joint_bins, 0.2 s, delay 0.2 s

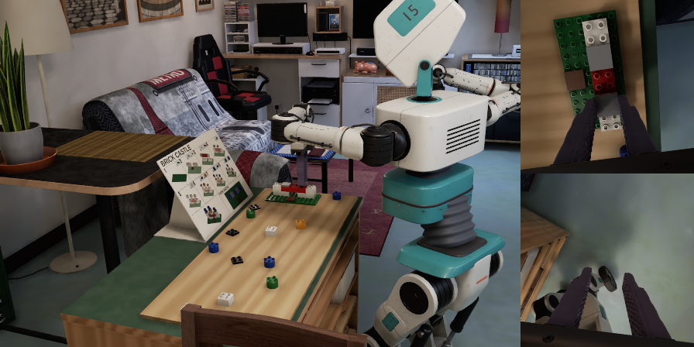R joints 134 92 -110 133 -74 108 -97, 280 -370 194, 0 0 -100, -63 -78 0, 44. L joints 92 14 -95 71 -87 86 88, 536 60 82, 0 0 -100, 51 -86 0, 31. Torso joints 328. Base. Camera -897 1406 803, 74 -59 -33, -64 -77 -4

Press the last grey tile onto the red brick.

128 128 128 128 128 128 128 87 127 128 127 128 127 127 128 0 128 128 128 128
